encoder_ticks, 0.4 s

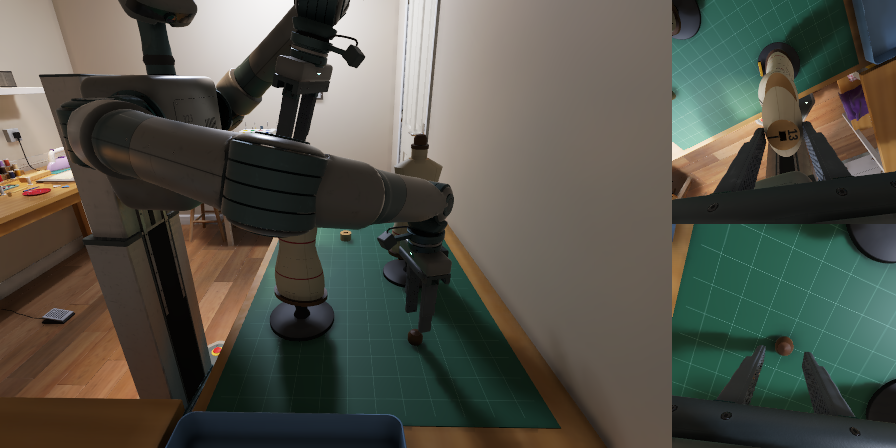R joints 88 33 -106 89 -92 73 -143, 654 -197 68, 0 0 -100, -34 94 -1, 54. L joints 128 -6 -102 89 -35 83 69, 387 -153 403, -29 8 -95, -24 -97 0, 53. Torso joints 699. Base. Camera 563 -780 528, -13 91 -40, 99 13 -2
3050,2423,841,3066,1000,2877,426,54,3503,1976,885,3055,1654,2995,2837,53,699,0,0,2048

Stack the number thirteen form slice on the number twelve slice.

3050,2422,840,3066,1000,2877,426,54,3478,1971,864,3083,1629,2954,2844,51,699,0,0,2048
